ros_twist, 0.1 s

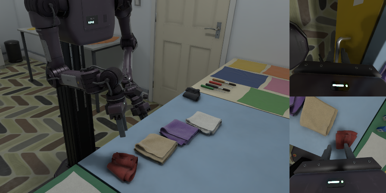R 481 -220 912, 25 0 -97, 54 -83 14, 42. L 331 143 692, 53 0 -85, 85 0 53, 20. Base. Camera 984 -766 1425, -53 72 -45, 80 60 2

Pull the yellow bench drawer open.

right_twist: {linear: {x: 0.000, y: 0.000, z: 0.000}, angular: {x: 0.00, y: 0.00, z: 0.00}}
right_gripper: {position: 0.042}
left_twist: {linear: {x: 0.000, y: 0.000, z: 0.000}, angular: {x: 0.00, y: 0.00, z: 0.00}}
left_gripper: {position: 0.013}
cmd_vel: {linear: {x: 0.000, y: 0.000}, angular: {z: 0.00}}
